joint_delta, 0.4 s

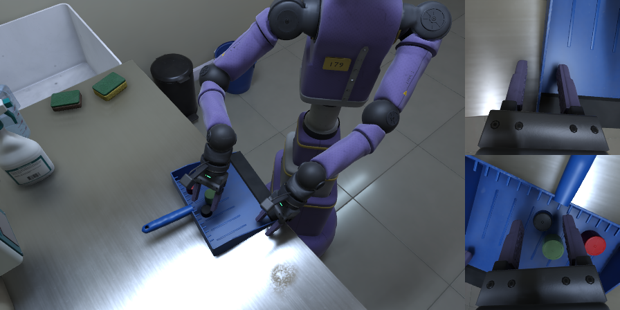R joints 24 48 -20 97 -148 78 41, 417 -322 60, 46 -19 -87, -38 -92 0, 45. L joints 57 -14 -65 40 -134 44 -4, 444 -167 23, 37 -50 -78, -80 -60 0, 34. Torso joints 463. Camera 831 -200 843, -58 -7 -81, -12 99 0

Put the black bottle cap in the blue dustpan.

R501545553594553592511500 L515540499610484569560502
